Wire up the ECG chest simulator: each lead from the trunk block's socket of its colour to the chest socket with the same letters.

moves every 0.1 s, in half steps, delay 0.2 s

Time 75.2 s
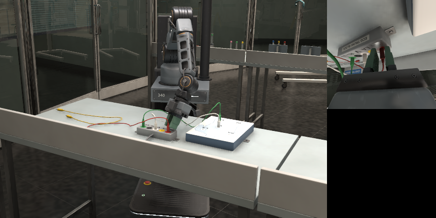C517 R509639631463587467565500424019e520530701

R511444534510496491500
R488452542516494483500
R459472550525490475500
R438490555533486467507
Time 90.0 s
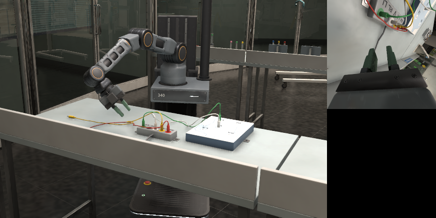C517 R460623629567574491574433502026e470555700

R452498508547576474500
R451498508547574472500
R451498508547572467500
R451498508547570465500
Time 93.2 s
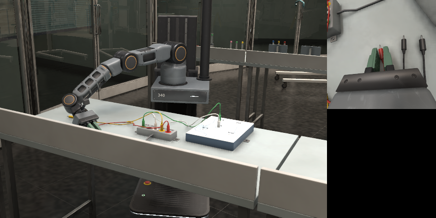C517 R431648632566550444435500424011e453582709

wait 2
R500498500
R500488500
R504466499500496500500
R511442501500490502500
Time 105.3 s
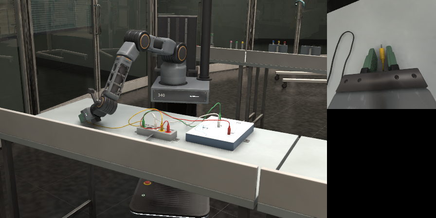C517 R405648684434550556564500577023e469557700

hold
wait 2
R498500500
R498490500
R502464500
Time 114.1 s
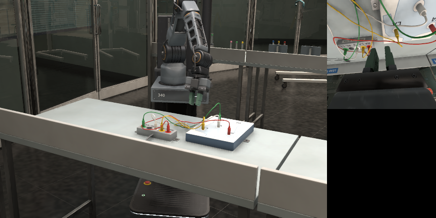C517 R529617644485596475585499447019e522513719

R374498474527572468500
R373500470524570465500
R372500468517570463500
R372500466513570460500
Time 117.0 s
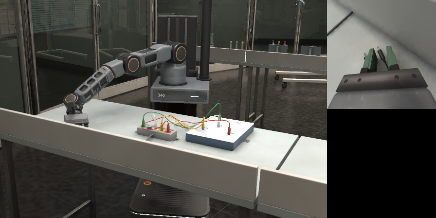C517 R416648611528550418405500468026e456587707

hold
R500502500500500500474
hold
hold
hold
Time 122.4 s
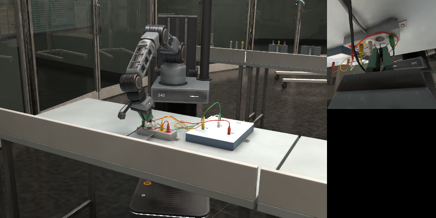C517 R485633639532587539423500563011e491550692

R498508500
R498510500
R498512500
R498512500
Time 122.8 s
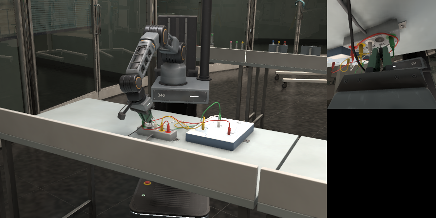C517 R484634639532587538423500563011e490550691

R500512500
R500512500
R500510500
hold
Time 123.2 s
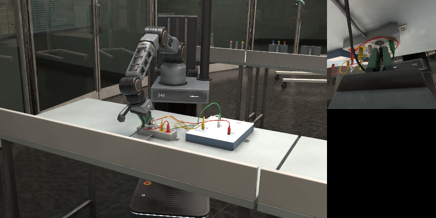C517 R484636639532587539423500563011e490552691

R500500500
hold
hold
hold
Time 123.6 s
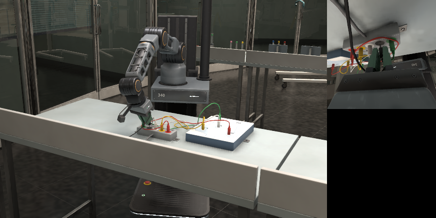C517 R484636639532587539423500563011e490552691

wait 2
R500498500
R500496500
R500494500
hold
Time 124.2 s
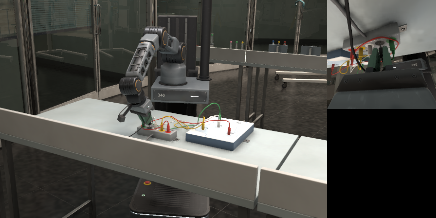C517 R484636639532587539423500563011e490551691

R500502500
R500508502
R500512500
R500512500
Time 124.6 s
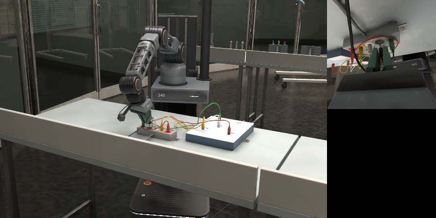C517 R484635639532587538423500563011e490551691

R500514500
R500500498500500500500
R500500500
hold
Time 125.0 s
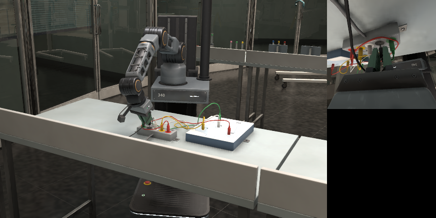C517 R484636639532586539423500563011e490552691

hold
hold
hold
hold
R500498500
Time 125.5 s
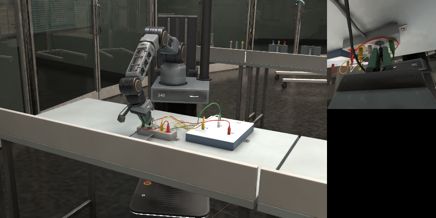C517 R484636639532586539423500563011e490552691

R500494500
R498494499
R497500497
R497506497
R500510498
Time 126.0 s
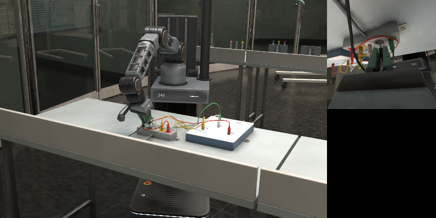C517 R484635639532586539423500563011e490552691

R500512500
R500512500
hold
hold
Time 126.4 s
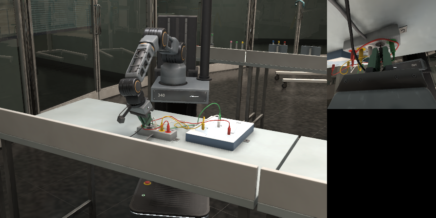C517 R484637638532586539423500563010e490553691

R501506498
R503506495
R503508495
R503512495
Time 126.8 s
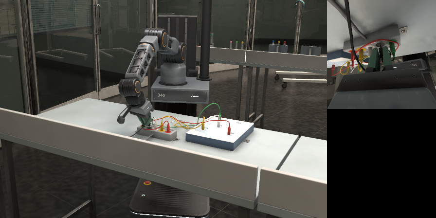C517 R484637638532586539423500563010e490554690

R503518497
R504522499
R502526500
R500532500
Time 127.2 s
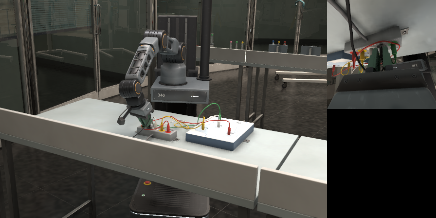C517 R484638638532586539423500563010e490555690

R500534500
R500530500
R500528500
hold
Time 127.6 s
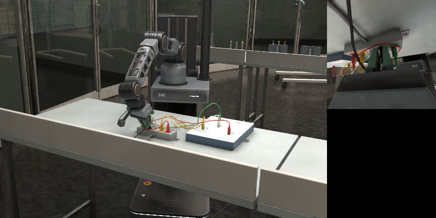C517 R484640638533586540423501563010e490557689

hold
R500516500
R500506500
R500498500
R500494500
hold
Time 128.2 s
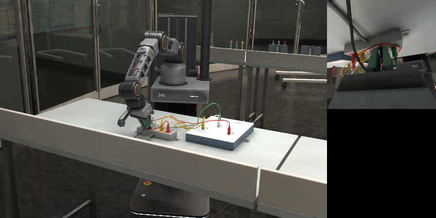C517 R484640638533586539423500563010e490556690

hold
R500500500
hold
hold
hold
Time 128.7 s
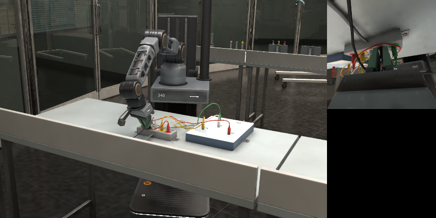C517 R484640638532587539423500563010e490555690

R500500500500500500510
R500500500500500500509
hold
hold
R498496499
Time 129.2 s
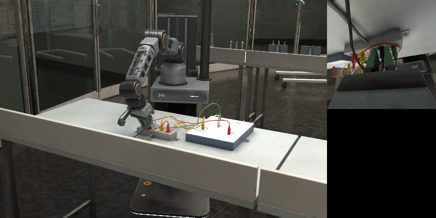C517 R484640638532587539423500563020e490555690

R494486493496500501500
R485470483491502504500
R474450471484502510500
R463442466475500523500
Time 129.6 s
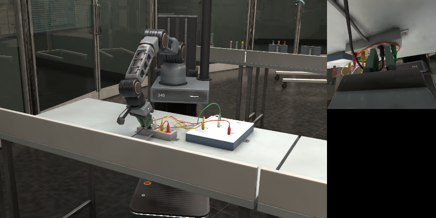C517 R483637637531588537423501563019e490554690

R449450470465494540500
R436464477456486554500
R423482480448476563500
R412492479441466562507
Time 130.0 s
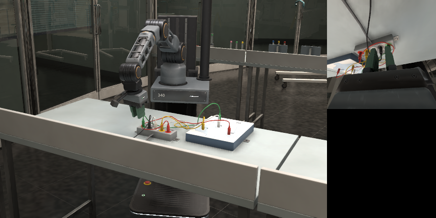C517 R472626629503599512420495560019e492539697

R406494478436458555500
R415494480438456542500
R438496485452462522500
R458500488465468509500
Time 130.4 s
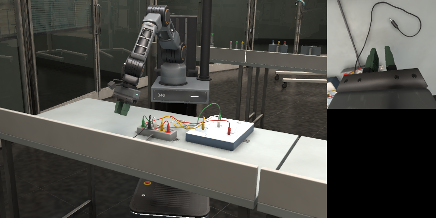C517 R454624625470590469411485543019e493529704

R469500493475478506500
R481500499487490505500
R494500500496498501500
hold
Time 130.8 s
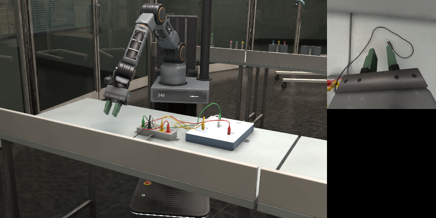C517 R446623623472576442405486528026e487527708

hold
R496502499497498503500
R489506499493494504500
R478514495484486504500
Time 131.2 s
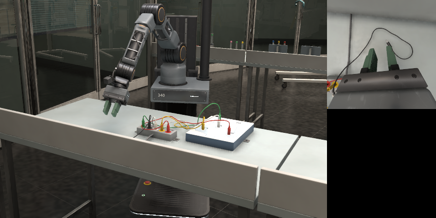C517 R445623622472575440405486527026e486527708

R471520493476476502500
R465532490468466496500
R460544489465458490500
R465552492470460487500
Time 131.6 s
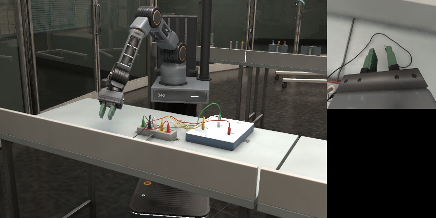C517 R439628621483563424401489513026e478533707

R475556498480468486500
R487550499489480490500
R496540499497490495500
R498526500500498498500
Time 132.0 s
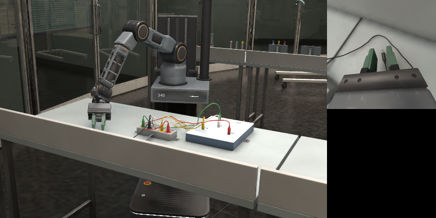C517 R434640620508550414401499490026e465549706

R500514500
hold
R500502500
hold
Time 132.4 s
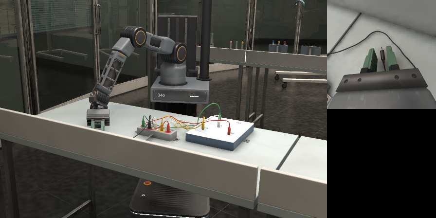C517 R434644620509550414401500489026e464553705

hold
R500502500
R501512498500496500500
R501522496500492500500
R501524498
R502520500500498500500
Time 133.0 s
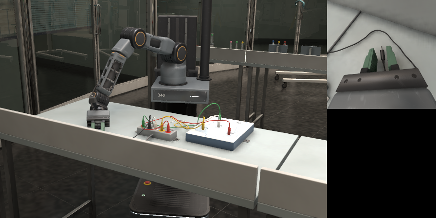C517 R434645620511550414401500487026e464554705

R500510500
hold
hold
R500506500502500500473
hold
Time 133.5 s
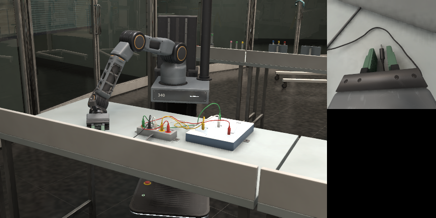C517 R434648620513550414401500485026e463558704

hold
hold
hold
hold
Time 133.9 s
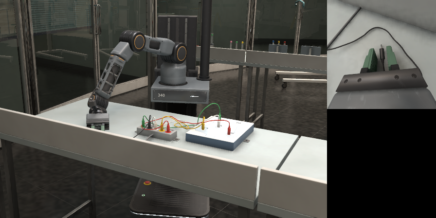C517 R434648620514550414401501485021e463558704

hold
hold
hold
hold
R498502500
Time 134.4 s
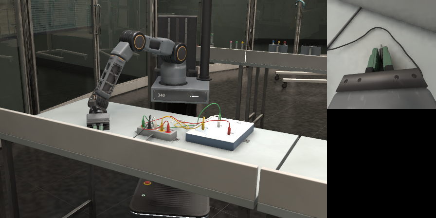C517 R434648620514550414401500485011e463558704

R498494500500502502500
R502474500
R508450500501502504500
R522428505505508505500
R537416507510514506500
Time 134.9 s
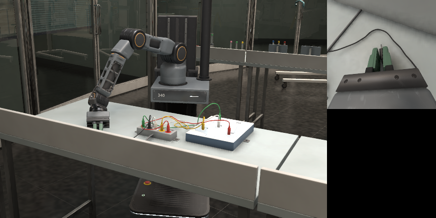C517 R434644620512550414401499486011e463555705

R556408511512516507500
R571408513515516509500
R584412516517516510500
R593418516519516510500
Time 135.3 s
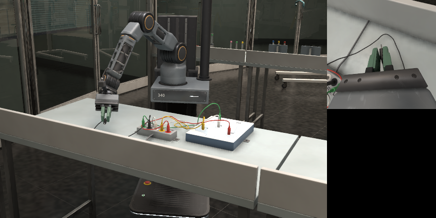C517 R444625621500557418400495496011e473536708

R599426518518514508500
R604436519518512506500
R603454517517510504500
R599468516517508502500
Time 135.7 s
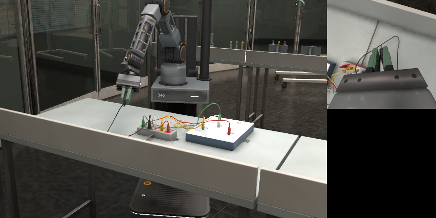C517 R467606626486568428401487507011e496514720

R603480517521506501500
R617490522527506499500
R626498524531506498500
R630502523532504496500
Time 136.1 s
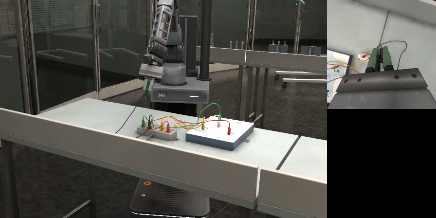C517 R491601630482579441402485510011e508509726

R632504523535502493500
R632506524537502493500
R632504524537502493500
R634504524539502490500
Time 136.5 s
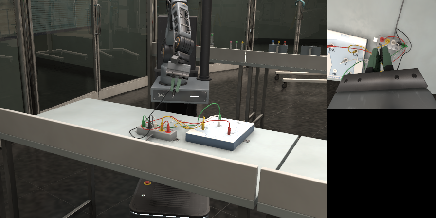C517 R516601635482590461402485509011e515509726

R634504524542500487500
R634504524542498487500
R632508524544498487500
R630516525548496484500
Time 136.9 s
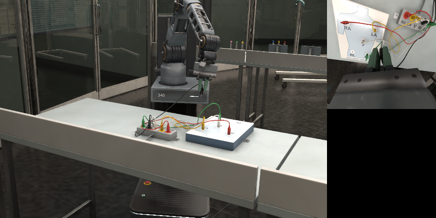C517 R545602641489599490401489506011e525513720

R617536524550496485500
R600558520550496487500
R578580515547496488500
R550594510537498493500
